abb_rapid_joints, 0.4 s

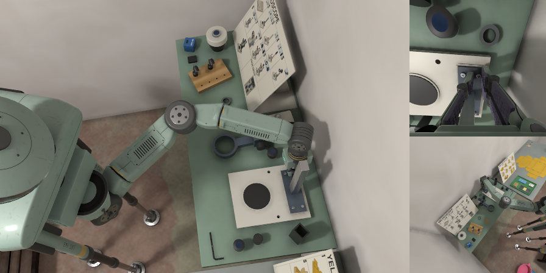R joints -60 103 101 66 70 83 -118, 806 272 49, 5 -8 -100, 91 41 1, 16. Torso joints 600. Base. Camera 708 -187 1295, -18 39 -90, 97 21 -10
MoveAbsJ [-59.8,102.7,100.5,66.3,69.8,82.6,-118.2], vmax, fine, tool0;
g_MoveTo 16.1;
Set_torso [599.9];
Set_base [0.0,0.0,0.0];

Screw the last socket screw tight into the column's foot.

MoveAbsJ [-59.8,102.9,101.1,66.3,69.3,82.3,-124.4], vmax, fine, tool0;
g_MoveTo 7.0;
Set_base [0.0,-0.1,0.0];
